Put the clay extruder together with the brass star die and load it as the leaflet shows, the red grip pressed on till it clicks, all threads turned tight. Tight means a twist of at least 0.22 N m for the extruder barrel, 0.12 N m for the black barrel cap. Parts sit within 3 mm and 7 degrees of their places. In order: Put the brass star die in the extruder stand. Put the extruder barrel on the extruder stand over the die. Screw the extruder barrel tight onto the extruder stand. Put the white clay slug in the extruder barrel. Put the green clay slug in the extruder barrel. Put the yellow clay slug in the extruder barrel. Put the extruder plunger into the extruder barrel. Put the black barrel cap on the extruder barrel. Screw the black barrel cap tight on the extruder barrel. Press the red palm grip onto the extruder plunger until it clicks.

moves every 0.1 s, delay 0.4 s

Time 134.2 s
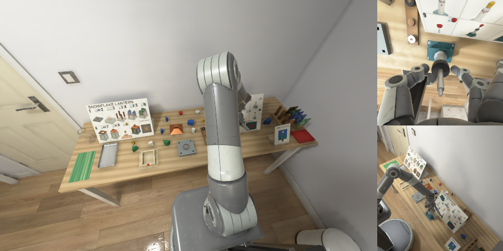C550 R571685394500600500596500526052t500461676i530624657m500536679r470624658e522550338

Rt500501500m500497499
R500500500500510500500t500504499i500498502m500490498r500499500
R500500500500523500500t500508498i500493506m500483496r500496503
R500500500500536500500t500511496i500493506m500480494r500492506
R499500500500546500500i500492506r500493506
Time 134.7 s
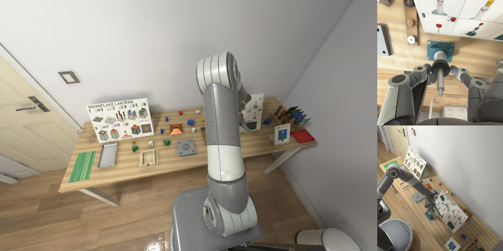C550 R571685393500600500597500524042t500468676i530624657m500533679r470624658e522550338

R499500500500551500500t500511497i500492506r500495504
R500500500500552500500i500492506r500497502
R500500500500551500500i500492505m500481494
R499499500500550500500i500492505r500498501
R499500500500549500500i500492505r500497501
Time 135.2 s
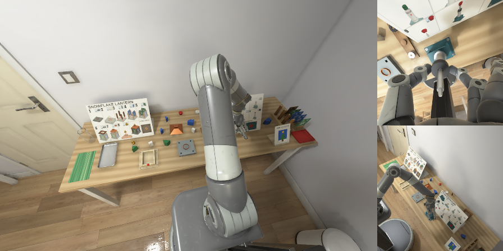C550 R571685393500600500593500463038t500469675i530616664m500530678r470612668e518552339

R499500499500549500500i500492505r500496502
R499499500500550500500i500492505r500494503
R500500500500550500500i500494503r500493504
R499500500500549500500
R499499500500549500500t500512497m500482495r500494503
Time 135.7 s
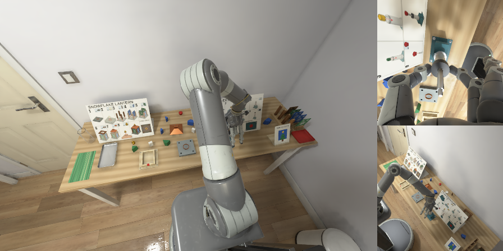C550 R571685393500600500532500405038t500468676i530606671m500530678r470608670e511557342

R499500500500549500500i500498500
R499500500500549500500e487512504
R499499500500549500500i500498501r500497501
R499500500500549500500
R499500500500548500500
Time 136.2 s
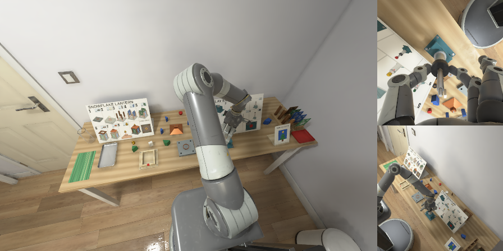C550 R571685393500600500433500425038t500468676i530597676m500530678r470598675e506561343

R500499500500547500500
R500500500500547500500e494508502
R499500500500547500500
R499499500500547500500
R500500500500547501500
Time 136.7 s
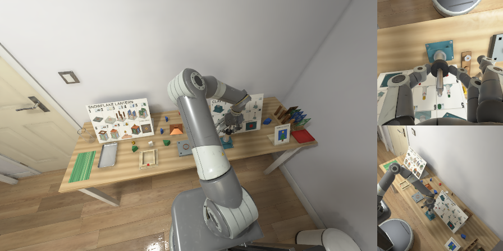C550 R571685393500600500400500509038t500468676i530595676m500529678r470595676e501566345

R500500500500547501500
R500499500500544500500
R500499500500538500500
R500500500500527500500
R500500500500513500500
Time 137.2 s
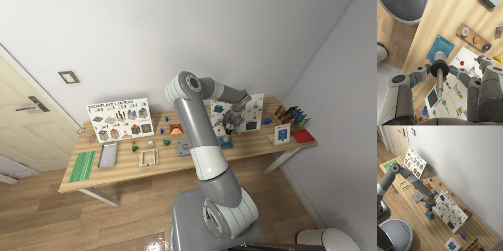C550 R571685393500600500446500584038t500468676i530595677m500529678r470595676e498569345

hold
hold
R499499499500499500500t500510497m500486496
Rt500504499m500495499
R500500500500499500500t500499500m500501500
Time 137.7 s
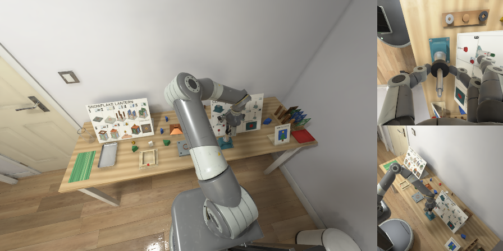C550 R571685394500600500493500600038t500468676i530595677m500529678r470595676e497570346

R500500500500496500500t500498500m500501500
R500500500500486500500t500496500m500502500
R500500500500474500500t500496500m500503500
R500500500500462500500t500494500i500514493m500505500r500514493e510488497
R500500500500455500500t500497500i500517491r500520489
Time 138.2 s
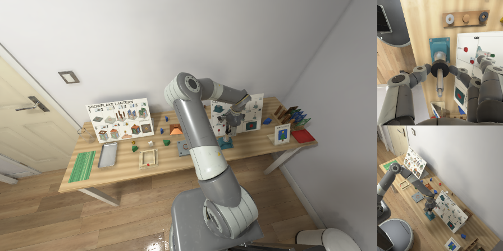C550 R571685393500600500491500600041t500467676i530595677m500531678r470595676e497570346

R501499500500452500500i500517490r500523486
R500500500500451500500i500513491
R500500500500451500500i500511491r500510492
R500500499500451500500i500511491r500506495
R500499500500451500500r500504496
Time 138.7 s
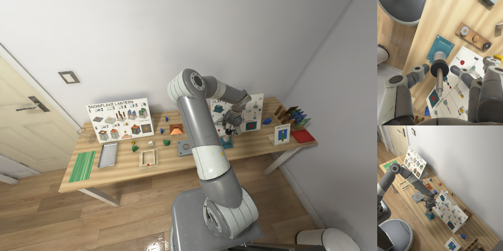C550 R571685394500600500433500575051t500461676i530608670m500536679r470610669e500566345

R500499500500451499500
R500500500500452499500r500501499
R500500499500452500500
R500500500500451500500r500503497
R500500500500451500500r500504496
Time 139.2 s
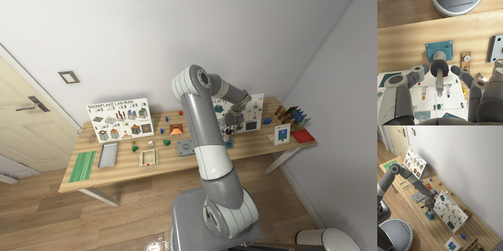C550 R571685393500600500400500499052t500461676i530623658m500537679r470623658e505562344

R499500500500451500500
R500499500500450500500r500503497
R500500500500450500500
R500500500500449500500
R500500500500449500500r500503497
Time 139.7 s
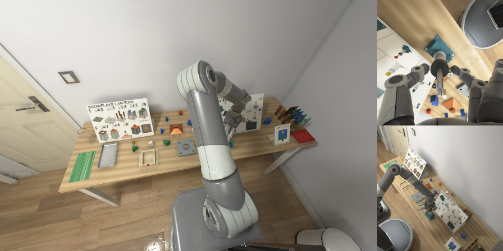C550 R571685393500600500450500413052t500461676i530624657m500537679r470621661e509559342

R500500500500449500500
R500499500500449500500r500503497
R500499500500449500500r500503497
R500500500500449501500r500503497
R500500500500449501500r500503497
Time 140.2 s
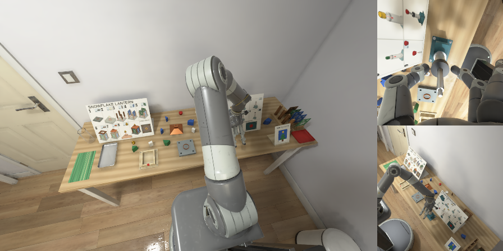C550 R571685393500600500544500410052t500461676i530624657m500537679r470619662e515554340

R500500500500453500500
R499499500500462500500r500505496
R499500499500474500500e504498498
R500500500500488500500
Rr500505496
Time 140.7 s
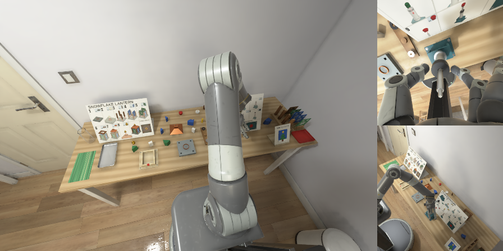C550 R571685393500600500597500477052t500461676i530624657m500537679r470616664e523550338

Rr500504496
hold
Rt500505500m500494500r500503497
hold
R500500500500501500500t500505500m500494500
Rt500505500m500499500
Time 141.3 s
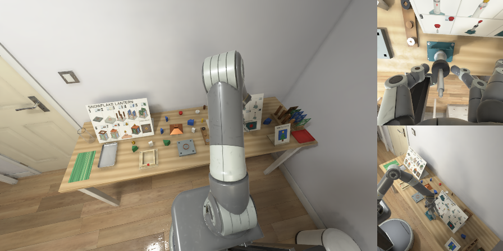C550 R571685393500600500598500519052t500461676i530624657m500537679r470621660e525549337

R500500500500501500500t500505500m500499499
Rt500505500
R500500499500507500500t500503499i500499501m500492498r500503497
R500500499500519500500t500507497i500496504m500485496r500500499
R500500500500532500500t500510496i500493506m500479494r500496503
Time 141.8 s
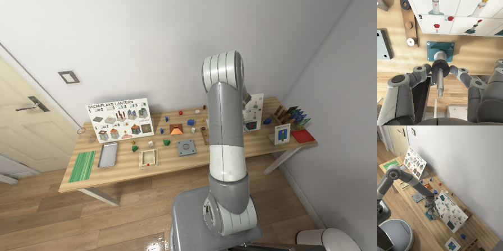C550 R571685394500600500598500517042t500467676i530624657m500532679r470621661e525549337

R500500500500543500500i500491508r500494505
R500499500500550500500t500510497i500491507m500481495r500495504
R500499500500552500500i500493505r500496503
R499500500500552500500i500494504m500482495
R499499499500552500500t500511497i500495503r500497502
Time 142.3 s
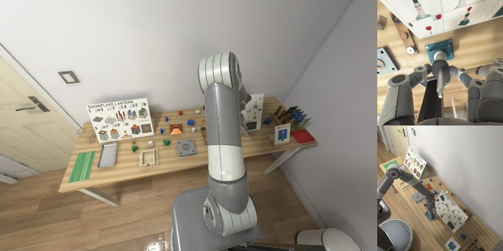C550 R571685393500600500598500481039t500469675i530618663m500531678r470615665e523550338

R499499499500552500500i500495503
R499500500500550500500i500494503
R499500500500549500500i500494503r500499500
R499499500500549500500i500494503r500498501
R499499500500549500500i500494503r500497502
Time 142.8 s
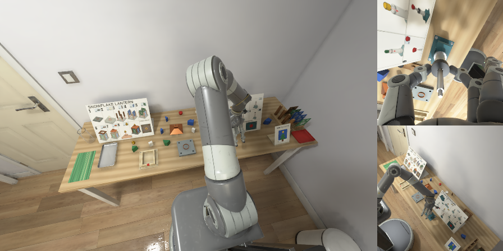C550 R571685393500600500537500407038t500468675i530608670m500530678r470609670e515554340

R499499499500550500500i500494503r500495503
R499499500500550500500
R499500500500549500500i500496501m500483495r500499501
R499500500500549500500r500499500
R499499500500549500500
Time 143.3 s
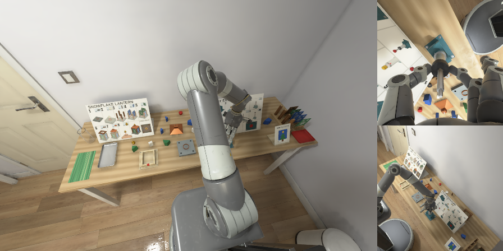C550 R571685393500600500446500416038t500468676i530599674m500530678r470606671e509558342

R499499500500549500500r500501499e487512504
R499500500500549500500r500498501
R499499500500548500500r500496502
R500499500500547500500
R500500500500547500500
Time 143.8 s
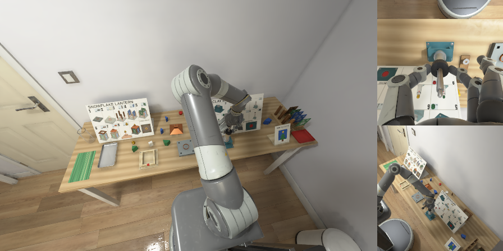C550 R571685393500600500401500486038t500468676i530594676m500529678r470602674e504562344

R500499500500547500500
R500499500500547501500m500484495r500498501
R500499500500545501500
R500499500500539500500
R499499500500528500500
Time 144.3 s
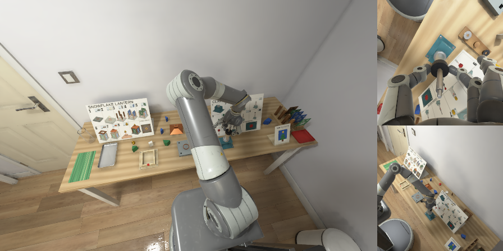C550 R571686393501600500436500577038t500467676i530594676m500529678r470599675e500567345

R499499499500514500500
hold
hold
Rt500510497m500486496r500499500
R500499500500498500500t500504499m500494499
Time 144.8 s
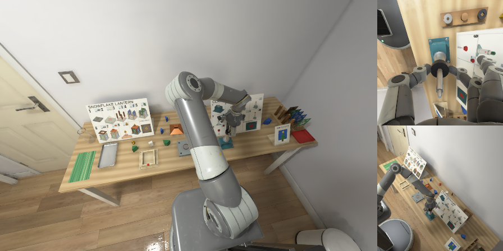C550 R571686393500600500500500600038t500468676i530594676m500529678r470597676e498569346

Rt500499500m500501500r500501500
R499499500500496500500t500498500m500502500r500501500
R500500500500486500500t500497500m500503500
R500500500500473500500t500496500m500504500
R500500500500462500500t500495500i500512494m500505500r500511494
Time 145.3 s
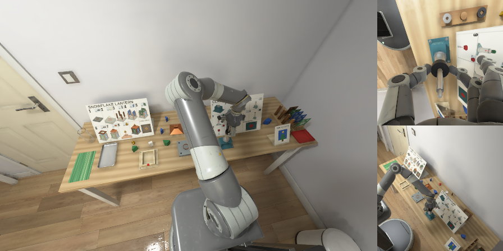C550 R571686393500600500500500600039t500467676i530594676m500530678r470596676e498569346

R500500499500456500500t500497500i500520489r500519488
R500500499500453500500r500519487
R500500500500452500500i500518488r500516488
R500500500500453500500i500513491r500510492
R501499500500453500500i500509493r500507494
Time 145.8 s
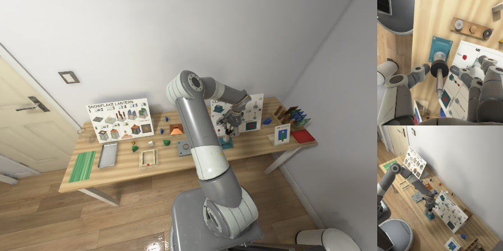C550 R571686393500600500455500589050t500462676i530600673m500535678r470603673e499568345

R501499500500452499500
R500500500500451499500i500502498
R499500500500451500500r500501499
R500500500500451500500i500504496
R501500500500451500500e511490496
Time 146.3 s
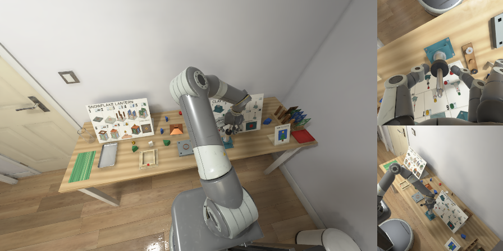C550 R571685393500600500404500528052t500462676i530623658m500537678r470622659e503564344

R500500500500450500500
R500499500500450500500i500504496
R500500500500451500500
R499500500500451500500
R500500500500451500500
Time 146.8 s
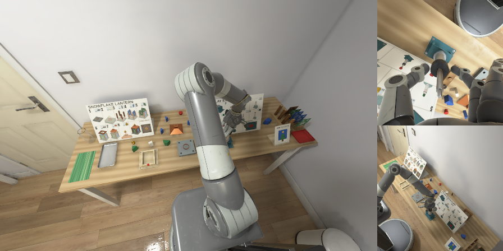C550 R571686393500600500421500438052t500462676i530622659m500537678r470624657e507560343

R500499500500450500500
R500499500500449500500
R500500499500449500500
R500500499500449500500
R500500500500448500500
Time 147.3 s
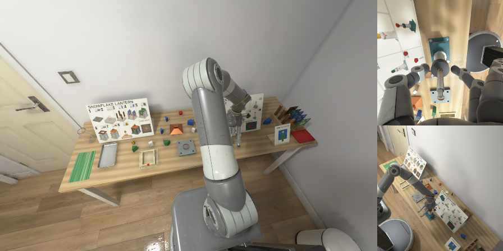C550 R571685393500600500505500400052t500462676i530622660m500537678r470624657e513556341

R500499500500448500500
R500500500500449500500
R500500500500456501500
R500500500500466501500
R500499500500481500500
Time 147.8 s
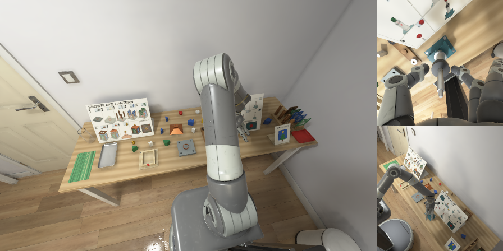C550 R571685393500600500586500450052t500462676i530622660m500537678r470624657e520551339

R500499500500493500500
hold
hold
R500500500500501500500t500503500i500503497m500496500
Rt500505500m500494500
